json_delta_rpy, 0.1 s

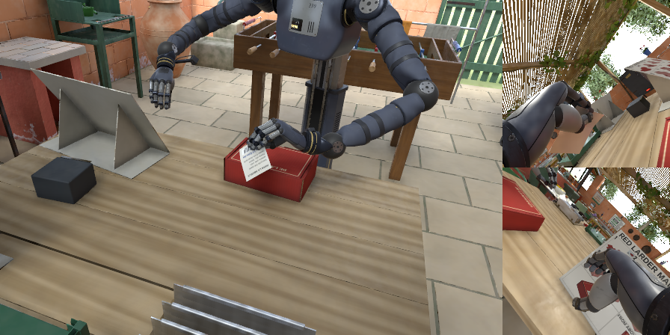R 557 -247 924, 28 23 -93, 66 66 36, 65, tips 15 7 124, 21 87 126, 4 86 125, -12 88 122, -27 86 109. L 616 208 966, 73 -52 -44, -29 35 -89, 0, tips 16 -42 123, 22 -52 125, 4 -51 125, -13 -49 121, -28 -49 109. Base. Camera 1283 764 1422, -66 -55 -52, -66 75 5

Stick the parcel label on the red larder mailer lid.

{"right": {"position": {"x": -0.9, "y": 22.7, "z": 3.3}, "rotation": {"roll": -1.0, "pitch": 0.7, "yaw": 2.7}, "grip": 0.60, "thumb": {"thumb_x": 0.0, "thumb_y": 1.5, "thumb_z": 0.0}, "index": {"index_x": 0.0, "index_y": -1.3, "index_z": 0.0}, "middle": {"middle_x": 0.0, "middle_y": -1.5, "middle_z": 0.0}, "ring": {"ring_x": 0.0, "ring_y": -1.4, "ring_z": 0.0}, "little": {"little_x": -0.4, "little_y": -2.5, "little_z": 0.1}}, "left": {"position": {"x": -17.1, "y": -4.9, "z": -0.9}, "rotation": {"roll": 1.1, "pitch": -1.1, "yaw": -3.5}}}
